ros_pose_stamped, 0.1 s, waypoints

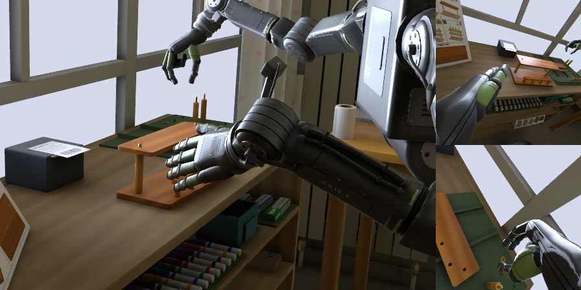R 473 -651 144, -6 3 -100, 98 17 -5, 29, tips 15 25 124, 24 69 125, 6 69 125, -10 40 66, -22 39 60. L 336 201 158, -34 -74 -57, -93 37 7, 30, tips 56 -104 74, 27 -144 97, 4 -154 102, -18 -145 97, -40 -123 85. Base. Camera 372 1247 469, 0 -97 -26, -100 -1 6
right_pose: {position: {x: 0.4733, y: -0.6510, z: 0.1439}, orientation: {x: -0.644, y: -0.765, z: 0.005, w: 0.033}}
right_gripper: {position: 0.0294}
right_thumb: {thumb_x: 0.0152, thumb_y: 0.0247, thumb_z: 0.1245}
right_index: {index_x: 0.0236, index_y: 0.0688, index_z: 0.1254}
right_middle: {middle_x: 0.0059, middle_y: 0.0694, middle_z: 0.1252}
right_ring: {ring_x: -0.0102, ring_y: 0.0400, ring_z: 0.0660}
right_little: {little_x: -0.0217, little_y: 0.0388, little_z: 0.0596}
left_pose: {position: {x: 0.3359, y: 0.2007, z: 0.1577}, orientation: {x: 0.511, y: -0.725, z: 0.231, w: 0.401}}
left_gripper: {position: 0.0299}
left_thumb: {thumb_x: 0.0555, thumb_y: -0.1039, thumb_z: 0.0744}
left_index: {index_x: 0.0267, index_y: -0.1439, index_z: 0.0965}
left_middle: {middle_x: 0.0041, middle_y: -0.1538, middle_z: 0.1020}
left_ring: {ring_x: -0.0175, ring_y: -0.1449, ring_z: 0.0971}
left_little: {little_x: -0.0400, little_y: -0.1232, little_z: 0.0848}
base: {forward: 0.0000, left: 0.0000, turn_left: 0.000}

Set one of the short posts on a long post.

right_pose: {position: {x: 0.4488, y: -0.6863, z: 0.1239}, orientation: {x: -0.624, y: -0.782, z: -0.014, w: 0.002}}
right_gripper: {position: 0.0297}
right_thumb: {thumb_x: 0.0152, thumb_y: 0.0248, thumb_z: 0.1244}
right_index: {index_x: 0.0236, index_y: 0.0690, index_z: 0.1254}
right_middle: {middle_x: 0.0059, middle_y: 0.0696, middle_z: 0.1253}
right_ring: {ring_x: -0.0102, ring_y: 0.0400, ring_z: 0.0664}
right_little: {little_x: -0.0213, little_y: 0.0389, little_z: 0.0599}
left_pose: {position: {x: 0.3361, y: 0.2010, z: 0.1580}, orientation: {x: 0.510, y: -0.728, z: 0.230, w: 0.398}}
left_gripper: {position: 0.0292}
left_thumb: {thumb_x: 0.0564, thumb_y: -0.1028, thumb_z: 0.0756}
left_index: {index_x: 0.0267, index_y: -0.1434, index_z: 0.0967}
left_ring: {ring_x: -0.0172, ring_y: -0.1452, ring_z: 0.0967}
left_little: {little_x: -0.0400, little_y: -0.1236, little_z: 0.0840}
base: {forward: -0.0001, left: 0.0004, turn_left: 0.000}
